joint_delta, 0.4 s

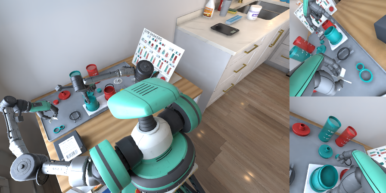R joints 133 -4 -89 75 75 -104 100, 567 110 123, 0 0 -100, 89 -45 0, 83, tips 15 -2 125, 23 96 125, 7 95 125, -10 40 66, -22 39 60. L joints 110 56 -73 62 120 -98 -77, 605 344 64, 0 -1 -100, -1 100 -1, 13, tips 15 -33 123, 23 -60 125, 6 -62 125, -10 -42 56, -22 -41 52. Torso joints 84. Base. Camera -116 193 786, 53 -39 -75, -61 -79 -2

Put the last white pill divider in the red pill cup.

R492651516645486516452465t500518500i500479500m500479500r500500500l500500500 L537458523516504455538487t500488496i500505498m500507497r500500500l500500500 B500500500
